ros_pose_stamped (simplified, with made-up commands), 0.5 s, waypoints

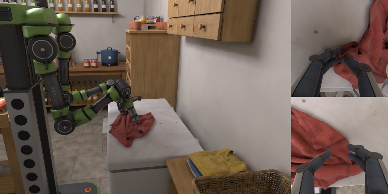R 501 -101 950, 36 -8 -93, 11 -99 13, 36, tips 0 -27 145, 12 26 147, -12 26 147. L 451 190 875, 29 -32 -90, 43 -80 42, 0, tips 0 6 145, 12 -6 147, -12 -4 146. Base. Camera 391 -1235 1484, 14 94 -32, 99 -15 1
right_pose: {position: {x: 0.5012, y: -0.1011, z: 0.9499}, orientation: {x: 0.980, y: 0.065, z: 0.178, w: 0.054}}
right_gripper: {position: 0.0359}
right_thumb: {thumb_x: 0.0000, thumb_y: -0.0269, thumb_z: 0.1454}
right_index: {index_x: 0.0115, index_y: 0.0260, index_z: 0.1470}
right_middle: {middle_x: -0.0115, middle_y: 0.0263, middle_z: 0.1467}
left_pose: {position: {x: 0.4514, y: 0.1904, z: 0.8754}, orientation: {x: 0.944, y: 0.247, z: 0.100, w: 0.196}}
left_gripper: {position: 0.0000}
left_thumb: {thumb_x: 0.0000, thumb_y: 0.0057, thumb_z: 0.1455}
left_index: {index_x: 0.0115, index_y: -0.0056, index_z: 0.1472}
left_middle: {middle_x: -0.0115, middle_y: -0.0041, middle_z: 0.1464}
base: {forward: 0.0000, left: 0.0000, turn_left: 0.000}

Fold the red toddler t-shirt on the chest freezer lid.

right_pose: {position: {x: 0.5115, y: -0.0489, z: 0.9460}, orientation: {x: 0.961, y: 0.170, z: 0.193, w: 0.097}}
right_thumb: {thumb_x: 0.0000, thumb_y: -0.0269, thumb_z: 0.1455}
right_index: {index_x: 0.0115, index_y: 0.0256, index_z: 0.1470}
right_middle: {middle_x: -0.0115, middle_y: 0.0259, middle_z: 0.1466}
left_pose: {position: {x: 0.4513, y: 0.1904, z: 0.8754}, orientation: {x: 0.944, y: 0.247, z: 0.100, w: 0.196}}
left_gripper: {position: 0.0003}
left_thumb: {thumb_x: 0.0000, thumb_y: -0.0227, thumb_z: 0.1274}
left_index: {index_x: 0.0115, index_y: 0.0180, index_z: 0.1345}
left_middle: {middle_x: -0.0115, middle_y: 0.0175, middle_z: 0.1349}
base: {forward: 0.0002, left: 0.0001, turn_left: 0.000}
